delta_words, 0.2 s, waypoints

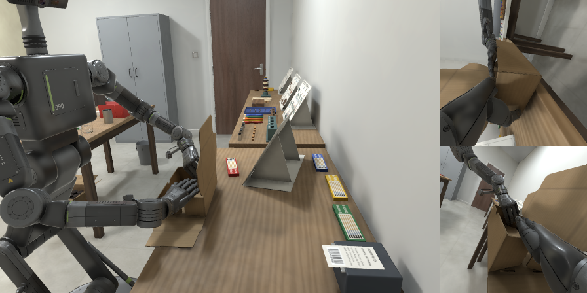R -164 520 924, 9 80 59, 44 -56 70, 28, tips 49 106 74, 26 143 97, 4 153 102, -18 145 98, -41 125 81. L -94 502 1116, 62 75 -21, 22 9 97, 6, tips 15 -32 125, 20 -53 125, 4 -53 126, -13 -54 122, -28 -56 109. Base. Camera 535, -1 31 95, 100 4 0

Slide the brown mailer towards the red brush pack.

R down 11 tipaway 0 open 1t500500500i500500501m500499501r500500500l501498503 L right 1 up 3 away 2 tipaway 0 open 5t500503500i500497500m500497500r500497500l500496500 B500500500
